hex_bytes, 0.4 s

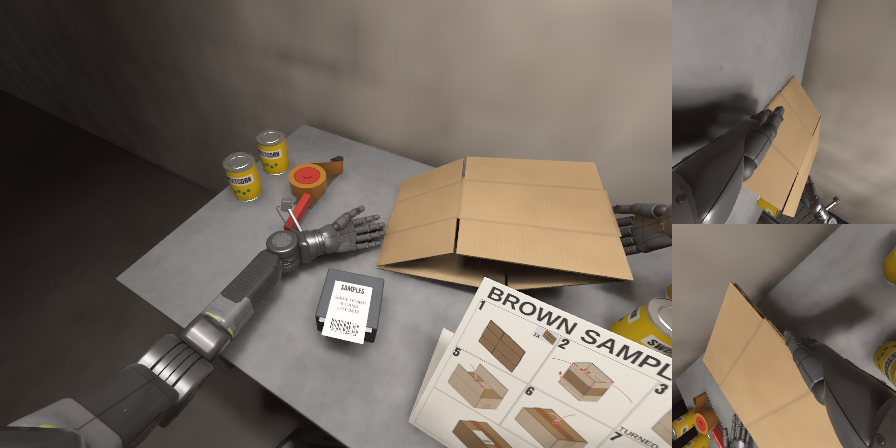R 486 435 395, -85 31 42, 45 85 28, 28, tips 55 104 74, 26 141 101, 5 153 102, -18 145 97, -40 123 85. L 90 513 461, 88 -47 -1, -38 -70 -60, 30, tips 55 -104 74, 27 -144 97, 4 -153 102, -18 -145 97, -40 -123 85. Base. Head 5 47. Camera 622, 0 76 65, 100 1 0

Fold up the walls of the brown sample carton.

7C28FC75A800800800B5F800800800800800800800800800800800800800800800800800800800800800B16800800800800800800800800800800800800800800800800800800800800
